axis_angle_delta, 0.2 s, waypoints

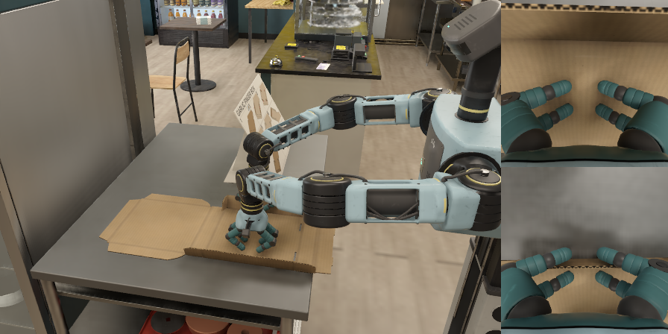R 556 -107 12, 0 -7 -100, -100 -1 0, 28, tips 19 -22 109, 19 22 109, -19 22 109, -19 -22 109. L 538 71 -4, 0 0 -100, 100 3 0, 30, tips 19 23 110, 19 -23 109, -19 -23 109, -19 23 109. Base. Camera 327 989 771, 20 -85 -48, -97 -23 0

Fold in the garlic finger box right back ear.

right position: 0.0 1.5 -1.9; rotation: 0.31 -0.63 -0.72 0.9; gripper: 2.7; thumb: 0.0 0.0 0.0; index: 0.0 0.0 0.0; middle: 0.0 -0.1 0.0; ring: 0.0 0.0 0.0
left position: 0.0 0.0 -0.6; rotation: 0.02 0.64 -0.77 0.6; gripper: 3.1; thumb: 0.0 0.0 0.1; index: 0.0 -0.2 0.2; middle: 0.0 -0.1 0.2; ring: 0.0 0.2 0.1
base: 0.0 0.0 0.0
